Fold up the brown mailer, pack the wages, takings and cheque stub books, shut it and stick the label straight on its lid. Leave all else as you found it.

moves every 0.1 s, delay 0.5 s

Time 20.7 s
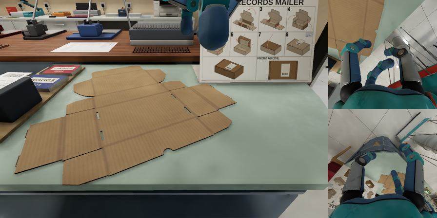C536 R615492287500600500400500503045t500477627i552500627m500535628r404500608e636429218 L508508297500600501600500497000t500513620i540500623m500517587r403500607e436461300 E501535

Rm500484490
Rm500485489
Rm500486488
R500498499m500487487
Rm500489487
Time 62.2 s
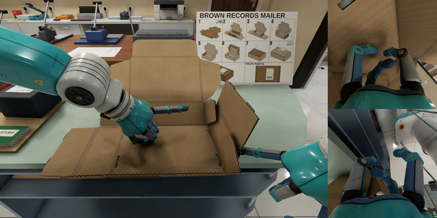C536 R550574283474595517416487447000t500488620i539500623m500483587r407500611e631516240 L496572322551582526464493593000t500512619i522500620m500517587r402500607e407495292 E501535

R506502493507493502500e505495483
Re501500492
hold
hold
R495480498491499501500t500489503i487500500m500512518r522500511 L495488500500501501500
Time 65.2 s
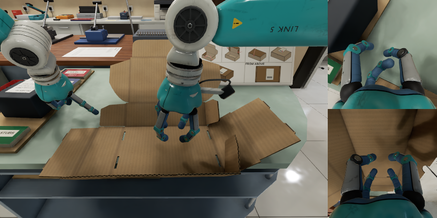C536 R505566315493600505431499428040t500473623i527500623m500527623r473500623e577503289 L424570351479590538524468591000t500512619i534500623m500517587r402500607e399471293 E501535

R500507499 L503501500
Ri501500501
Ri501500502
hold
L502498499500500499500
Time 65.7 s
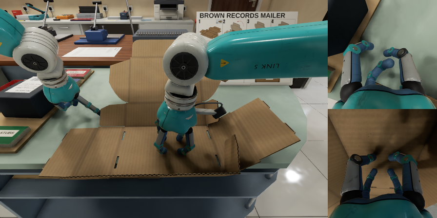C536 R506574315493600506431500428040t500473623i526500622m500527623r473500623e576506288 L427572353486592537524467591000t500512619i534500623m500517587r402500607e400474294 E501535

Ri502500503 L510493490498501494500
L517487480495500491500
L515482472494494494500
L514479468494489499500r498500498
Ri503500504 L515481467494484501500
L518486467495480501500e509488504
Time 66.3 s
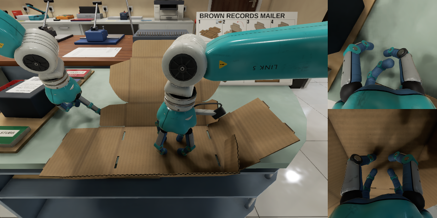C536 R506575315494600506431500428040t500473623i526500622m500527623r473500623e576506288 L429572352488592536524467591000t500512619i534500623m500517587r402500607e399473293 E501535

L522491469495479501500
L525495473496478501500
L529500477498477500500
R499506500i504500504 L530505483500477499500
L532511488500477499500r498500497
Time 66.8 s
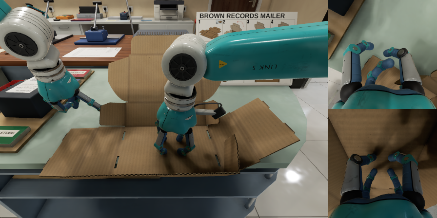C535 R506575315494600506431500428040t500473623i526500622m500527623r473500623e576506288 L438563336489596525503475597000t500512619i534500623m500517587r403500608e397465292 E501535

L532515493501478499500
Ri504500503 L529517497501480498500
Ri505500503 L523515495499483498500r497500497e523516504
L514500479497487499500r496500496
L506482462495491499500
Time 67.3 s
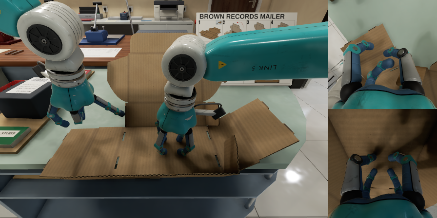C535 R506575316494600506431500428040t500473623i526500623m500527623r473500623e576506288 L452564323481597515462478590000t500512619i534500623m500517587r403500607e409470297 E501535

R500507499 L497471458494492498500
L490468461493492496500
Ri505500502 L483468464494492494500
L476474466495493493500
L467486468498495494500
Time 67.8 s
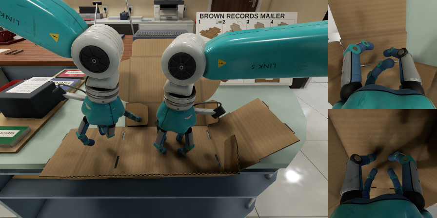C536 R505574315494600506431500428040t500473623i526500623m500527623r473500623e576506288 L465568315480598507435481574000t500512619i534500623m500517587r403500607e416473299 E501535

L460498468500497495500e455492476
Ri505500503 L458506466500497496500
Ri506500503 L461510465499495498500
L467514463498493500500
L474518461496492501500
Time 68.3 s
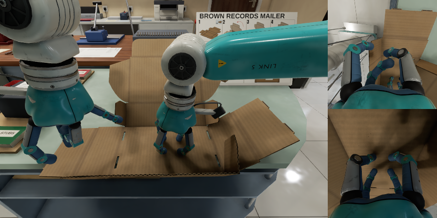C535 R505574316494600506431500428040t500473623i526500623m500527623r473500623e576506288 L454553292490599495424496564000t500512619i534500623m500517587r402500606e396464292 E501535

Ri506500504 L487523460493490503500e495523495
L503526464491488505500e511530510
L525520477491489505500e530533523
L539510491493492504500
L529503498
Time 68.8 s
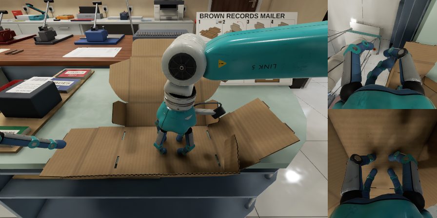C535 R505574316494600506431500428040t500473623i527500622m500527623r473500623e576506288 L435559271495600492417500556000t500512619i534500623m500517587r402500606e377468278 E501535

L511500500499498501500
L500499500500499500500
hold
L500498503
Ri507500504 L504491515499499500500
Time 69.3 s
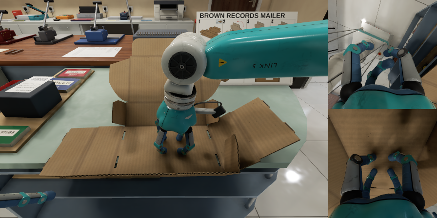C536 R505574315494600506431500428040t500473623i526500623m500527623r473500623e576506288 L445568260490597478409500542000t500512619i534500623m500517587r401500606e389481287 E501535

L508484528499497501500
L513482532497495501500
Ri507500503 L517482531495493500500
L524483527495493498500e513491508
L530486522494493496500e517496509
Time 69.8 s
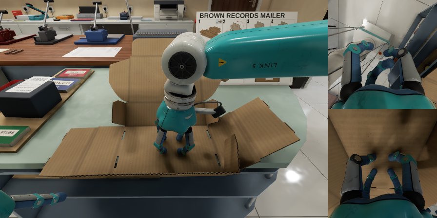C535 R505574316494600506431500428040t500473623i526500623m500527623r473500623e576506288 L446567261490597478409500540000t500512619i534500623m500517587r401500606e390480288 E501535

Ri507500503 L535490515493494495500
L537494506493497495500
L536499494492499497500r498500498
L533503486492500498500
L524505486495501499500
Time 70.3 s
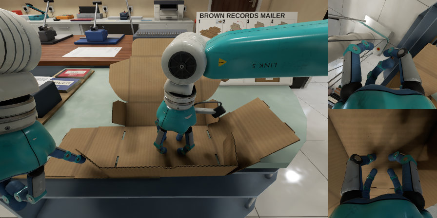C536 R505574316494600506431500428040t500473623i527500623m500527623r473500623e576506288 L456558277494595469405504530000t500512619i534500623m500517587r403500608e396474292 E501535

L513505494499501499500
L501498514506499498500
L492490532511497495500
Ri508500503 L487480531513495490500
L482476519514493488500
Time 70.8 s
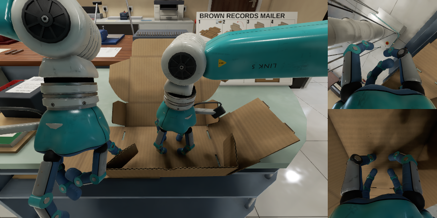C536 R505574316494600506431500428040t500473623i527500623m500527623r473500623e576506288 L476558275501590456404513524000t500512619i534500623m500517587r400500605e409481296 E501535

L469482507512495491500
L458490501510499494500
L460498502507499494500
L470502509505497491500
L485507518503494486500
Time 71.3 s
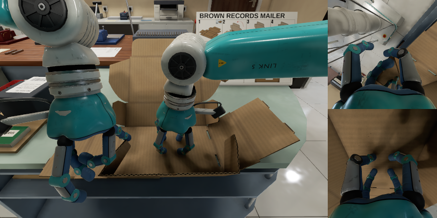C536 R505574315494600506431500428040t500473623i527500623m500527623r473500623e576506288 L473553286513595471404520521000t500512619i534500623m500517587r400500605e397474292 E501535

Ri507500504 L497512527501492482500e483513483
L502514530500492480500e491518489
L502513531499492480500
Ri508500504 L502513531500491480500
L502513528500492481500
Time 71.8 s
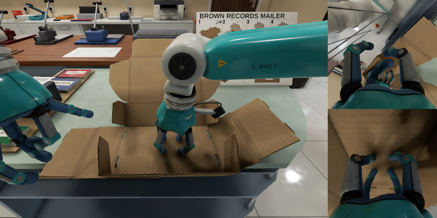C535 R505574316494600506431500428040t500473623i527500623m500527623r473500623e576506288 L456550290530595487407532519000t500512619i534500623m500517587r400500605e375471277 E501535

L501508518501495488500
hold
hold
L500499500500500500500
hold
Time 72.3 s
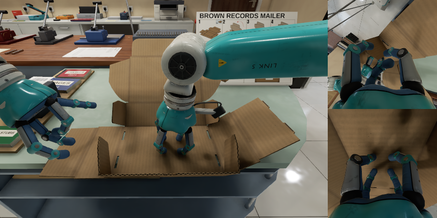C535 R505574316494600506431500428040t500473623i527500623m500527623r473500623e576506288 L457558307567574495426567504000t500512619i534500623m500517587r400500605e371485271 E501535

hold
hold
hold
Lt500513500i519500501m500495510r501500500
Lm500491514
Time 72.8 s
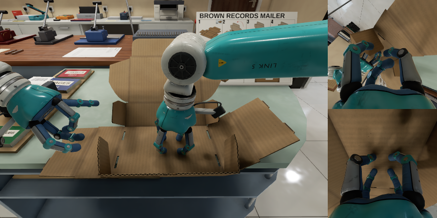C535 R505574316494600506431500428040t500473623i527500623m500527623r473500623e576506288 L457559309569572497428569504000t500512619i534500623m500517587r400500605e371487270 E501535

Lt500509500i519500500m500490514
Li519500498m500489513r497500497
Li519500496m500488512
Li519500495m500487511
Li519500493m500485510r499500498
Ri509500503 Li517500493m500485510
Li513500494m500484508
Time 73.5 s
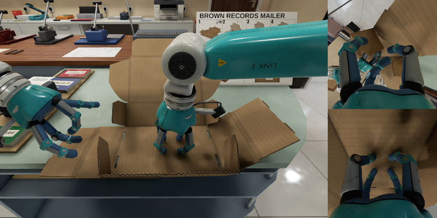C535 R505574316494600506431500428040t500473623i527500623m500527623r473500623e576506288 L457559309569572497428569504002t500524620i553500624m500509601r404500608e371487270 E501535

Li510500496m500483507r497500497
Li507500497m500482506
Lt500501501i507500497m500482505
Lt500503502i507500496m500481503r499500499
Lt500504502i507500495m500481501
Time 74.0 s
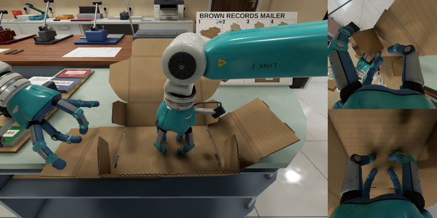C535 R505574316494600506431500428040t500473623i527500623m500527623r473500623e576506288 L457559309569572497428569504022t500524620i581500616m500489618r403500608e371487270 E501535

Ri508500504 Lt500504502i506500495m500480500
Lm500480499
L500500501t500502501i502500498m500482497
Lm500485497
Lm500489498
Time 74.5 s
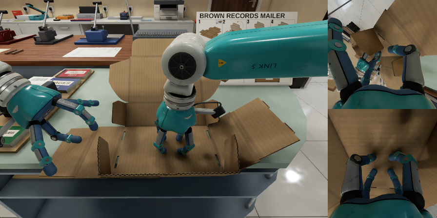C536 R505574316494600506431500428040t500473623i527500623m500527623r473500623e576506288 L457559309569572497428569504050t500526621i594500610m500462626r400500605e371487270 E501535

Lm500492499
L499502509499503500500m500494499
L497509525498507500500m500494499
L498513533496509500500m500494498
L499515529494509501500m500494498
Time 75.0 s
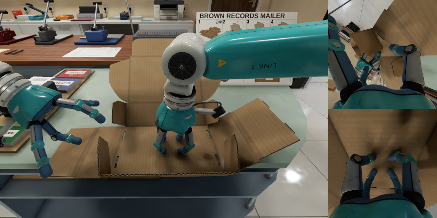C536 R505574316494600506431500428040t500473623i527500623m500527623r473500623e576506288 L457559309569572497428569504081t500530623i597500607m500436623r400500605e371487270 E501535

L502514520493507502500
L504514512491505502500
L508512506492503502500
L516507502495501501500
L523503499499500500500
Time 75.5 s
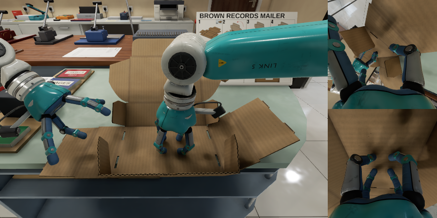C536 R505574316494600506431500428040t500473623i527500623m500527623r473500623e576506288 L457563319568572486429570508091t500530623i597500607m500425622r400500605e381494277 E501535

L525501498503500500500
L520499496506500499500t500499500
L511499494509500498500t500499500
L503500493510500498500
L501499491511500497500t500501500
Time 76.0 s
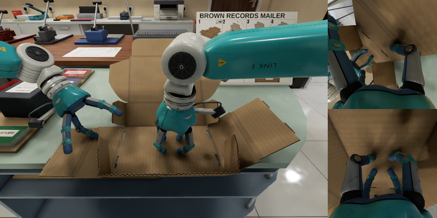C536 R505574316494600506431500428040t500473623i527500623m500527623r473500623e576506288 L463570323565571472428569504094t500530623i597500607m500422621r400500605e393500284 E501535

L501499490511500497500
L501499488511500497500t500501500
L502499487510499498500
L504499488508495499500t500499499
Ri509500503 L506499491506492499500
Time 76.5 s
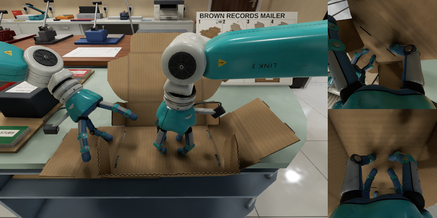C536 R505574316494600506431500428040t500473623i527500623m500527623r473500623e576506288 L469570321567572483429569514092t500528623i597500607m500422621r400500605e389499281 E501535

L507499494503491500500r501500501
L508499497501490500500t500501501
L509499499500489500500t500502502
L507499500497491500500t500502501
Ri508500504 L503500501493496500500r502500502
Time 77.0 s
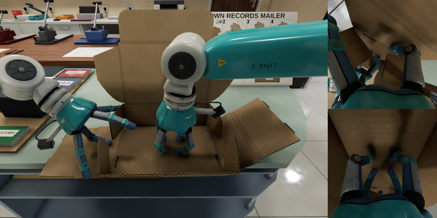C536 R505574316494600506431500428040t500473623i527500623m500527623r473500623e576506288 L470570315570571499431569522092t500528622i597500607m500422621r400500605e382497277 E501535

L501501501491499500500t500501500i502500498
L501501501489499500500t500501500i503500497
L501500501491500500500i504500496r503500503
L500500500495500500500i504500496
Li504500496
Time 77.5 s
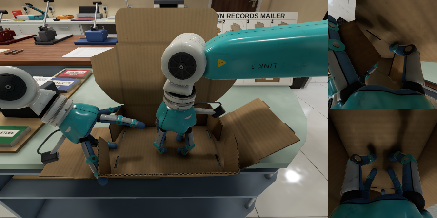C536 R505574316494600506431500428040t500473623i527500623m500527623r473500623e576506288 L474570315569571510428569508092t500528623i597500607m500422621r399500604e384492280 E501535

hold
L501500500
Lt500515500i493500506r508500507
Lt500521499i483500513r510500509
Lt500522499i484500512r509500508
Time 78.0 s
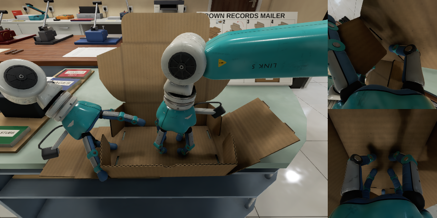C536 R505574316494600506431500428040t500473623i527500623m500527623r473500623e576506288 L474570315569572502428569499092t500528622i599500606m500422621r399500604e384495280 E501535

Lt500527499i488499509
Lt500530500i494498504r507499505
Lt500530502i497498503r507498506
Lt500524504i497498502r506498505
Lt500518505i496498503r505498504
